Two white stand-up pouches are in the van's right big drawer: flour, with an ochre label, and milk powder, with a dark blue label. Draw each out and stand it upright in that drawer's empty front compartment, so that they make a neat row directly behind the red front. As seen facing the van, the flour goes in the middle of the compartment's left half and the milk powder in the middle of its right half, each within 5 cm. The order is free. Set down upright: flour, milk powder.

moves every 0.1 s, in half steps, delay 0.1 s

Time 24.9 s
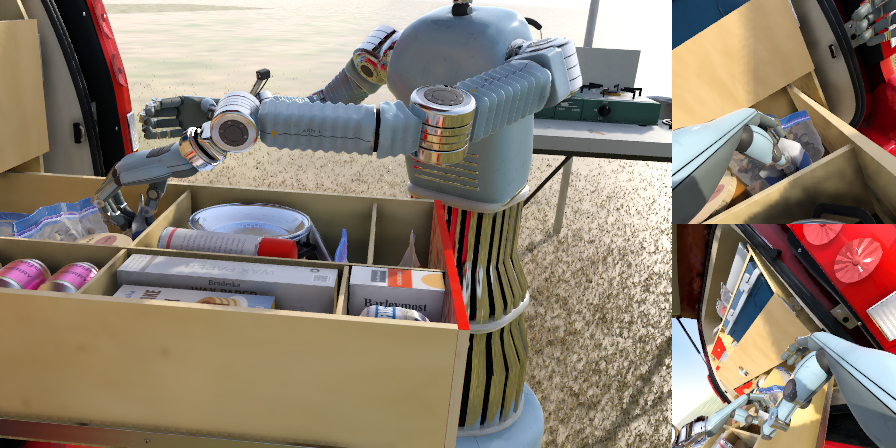C519 R435562560519510402403489480108t516523626i525655627m507655627r489656622l472656603e501572675 L428590502497598518599505491016t516431628i525398627m507399627r489398623l473400606e541546492

Li500506500m500505500r500505500l500505500
Li499506500m500505500r500505500l500505500
Li499507500m500506500r500505499l500505500
Li499507500m500506500r500505499
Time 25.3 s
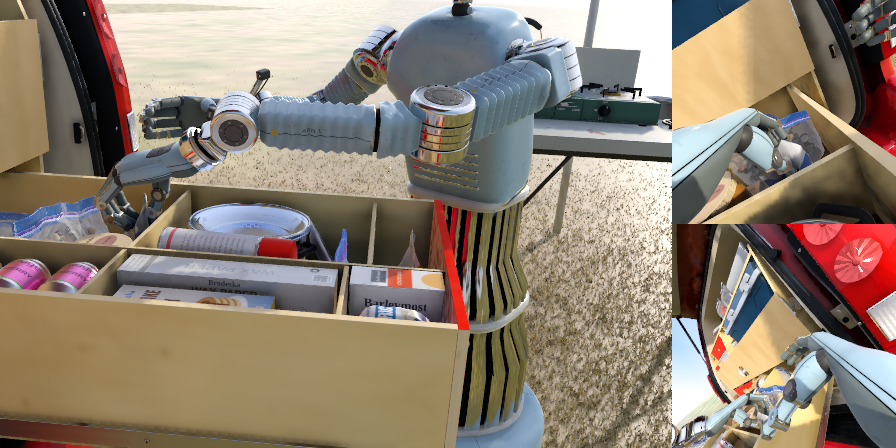C519 R435562560519510402403489480108t516523626i525655627m507655627r489656622l472656603e501572675 L428590502497598518599505491014t516433628i525402628m507403628r489402623l472405606e541546492

Lm500506499r500505499
Li500506499m500505499r500505500
Lt501487497i499502498m500502498r500505500
Lt501483496i499504498m499503499
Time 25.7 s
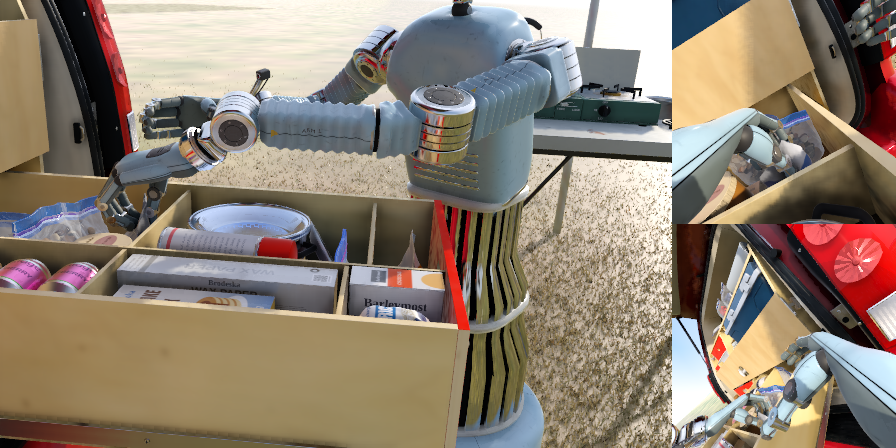C519 R435562560519510402403489480108t516523626i525655627m507655627r489656622l472656603e501572675 L428590502497598518599505491010t516434628i525407628m507408628r489407623l472407606e541546492

Lt501481495i498505497m499503498
hold
Li499506498
hold
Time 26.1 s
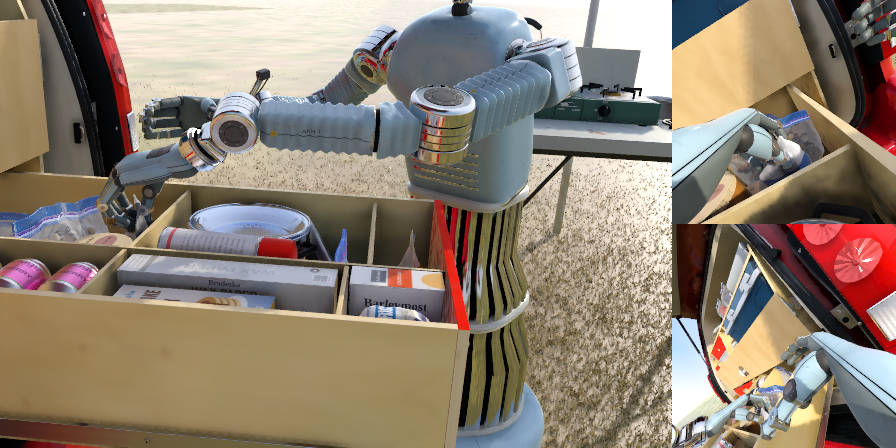C519 R435562560519510402403489480108t516523626i525655627m507655627r489656622l472656603e501572675 L428590502497598518599505491000t516423626i524407627m506407628r489408623l472407606e541546492

hold
hold
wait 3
L503488499m500504499
L503472499t500492498
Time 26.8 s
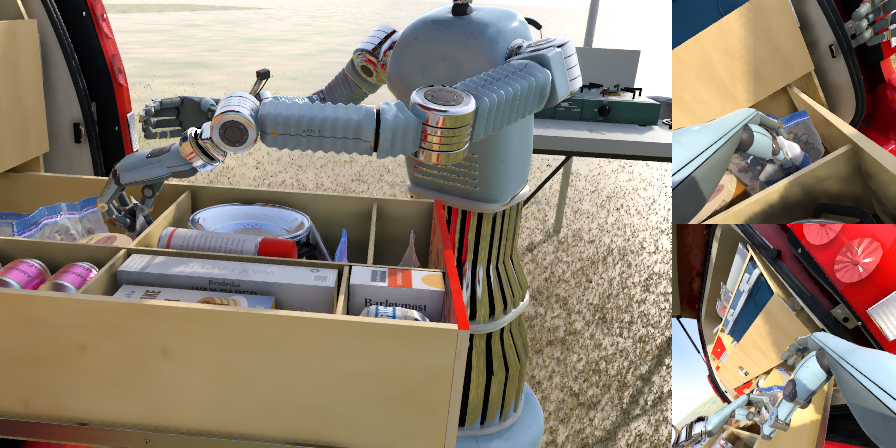C519 R435562560519510402403489480108t516523626i525655627m507655627r489656622l472656603e501572675 L428590502497598518599505491000t517422625i525407628m506407627r489408623l472407606e541546492

L503458499
L501448498
L501432498499500502500e501460489
L503410499e503448488
